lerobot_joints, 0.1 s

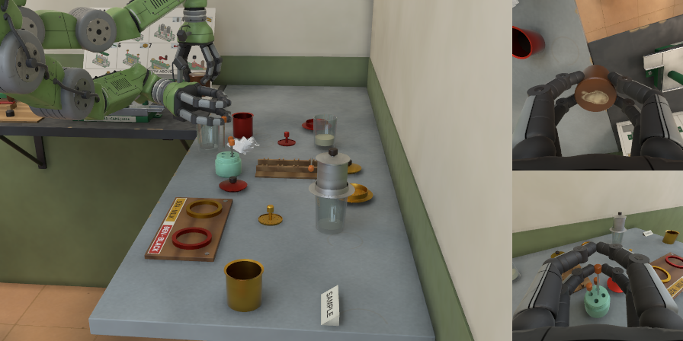R joints -56 15 32 40 44 140 -49, 507 10 142, 59 -80 -10, -80 -59 1, 0, tips 19 -8 146, 18 5 146, -18 12 147, -18 -12 147. L joints 22 9 62 43 116 153 53, 536 382 131, 0 -1 -100, -77 64 0, 30, tips 19 20 146, 18 -26 146, -18 -33 145, -18 28 146. Torso joints 738. Base. Camera 205 -1190 504, 28 89 -37, 95 -30 -1
{"right_j1.pos": -55.8, "right_j2.pos": 14.6, "right_j3.pos": 32.1, "right_j4.pos": 40.0, "right_j5.pos": 43.6, "right_j6.pos": 139.9, "right_j7.pos": -48.7, "right_grip.pos": 0, "right_thumb_x.pos": 18.7, "right_thumb_y.pos": -7.8, "right_thumb_z.pos": 146.0, "right_index_x.pos": 18.4, "right_index_y.pos": 5.2, "right_index_z.pos": 146.0, "right_middle_x.pos": -18.4, "right_middle_y.pos": 11.7, "right_middle_z.pos": 147.3, "right_ring_x.pos": -18.4, "right_ring_y.pos": -11.9, "right_ring_z.pos": 146.8, "left_j1.pos": 22.2, "left_j2.pos": 9.1, "left_j3.pos": 62.5, "left_j4.pos": 43.1, "left_j5.pos": 115.6, "left_j6.pos": 153.4, "left_j7.pos": 53.4, "left_grip.pos": 24, "left_thumb_x.pos": 18.8, "left_thumb_y.pos": 20.4, "left_thumb_z.pos": 145.6, "left_index_x.pos": 18.4, "left_index_y.pos": -25.8, "left_index_z.pos": 146.1, "left_middle_x.pos": -18.4, "left_middle_y.pos": -33.2, "left_middle_z.pos": 145.3, "left_ring_x.pos": -18.4, "left_ring_y.pos": 27.6, "left_ring_z.pos": 146.1, "t1.pos": 738.3, "forward.pos": 0.0, "left.pos": 0.0, "turn_left.pos": 0.0}

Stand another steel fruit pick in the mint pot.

{"right_j1.pos": -55.9, "right_j2.pos": 14.5, "right_j3.pos": 30.2, "right_j4.pos": 38.6, "right_j5.pos": 41.3, "right_j6.pos": 140.2, "right_j7.pos": -46.9, "right_grip.pos": 0, "right_thumb_x.pos": 18.7, "right_thumb_y.pos": -5.3, "right_thumb_z.pos": 145.1, "right_index_x.pos": 18.4, "right_index_y.pos": 1.3, "right_index_z.pos": 144.3, "right_middle_x.pos": -18.4, "right_middle_y.pos": 4.5, "right_middle_z.pos": 144.0, "right_ring_x.pos": -18.4, "right_ring_y.pos": -5.0, "right_ring_z.pos": 144.1, "left_j1.pos": 22.2, "left_j2.pos": 9.1, "left_j3.pos": 62.5, "left_j4.pos": 43.1, "left_j5.pos": 115.6, "left_j6.pos": 153.4, "left_j7.pos": 53.4, "left_grip.pos": 12, "left_thumb_x.pos": 18.1, "left_thumb_y.pos": 3.7, "left_thumb_z.pos": 138.7, "left_index_x.pos": 21.4, "left_index_y.pos": 7.2, "left_index_z.pos": 133.1, "left_middle_x.pos": -15.4, "left_middle_y.pos": -1.2, "left_middle_z.pos": 134.3, "left_ring_x.pos": -15.4, "left_ring_y.pos": -10.4, "left_ring_z.pos": 129.1, "t1.pos": 738.4, "forward.pos": 0.0, "left.pos": 0.0, "turn_left.pos": 0.0}
